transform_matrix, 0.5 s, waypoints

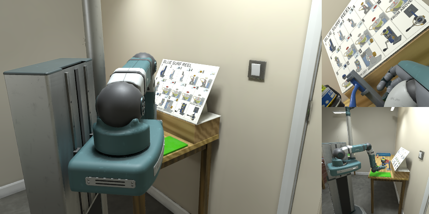R 13 667 911, -62 78 -6, 79 62 -2, 24, tips 16 20 107, 16 75 108, 6 43 75. Base. Camera 224 -571 1391, -11 95 -30, 99 11 0
matrix: -0.021 0.787 -0.617 0.013 0.061 0.617 0.785 0.667 0.998 -0.021 -0.061 0.911; gripper: 0.024; thumb: 0.016 0.020 0.107; index: 0.016 0.075 0.108; middle: 0.006 0.043 0.075
base: 0.000 0.000 0.000

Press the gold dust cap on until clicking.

matrix: -0.021 0.786 -0.617 0.014 0.061 0.617 0.784 0.665 0.998 -0.021 -0.061 0.911; gripper: 0.025; thumb: 0.017 0.019 0.107; index: 0.016 0.075 0.107
base: 0.000 0.000 -0.001
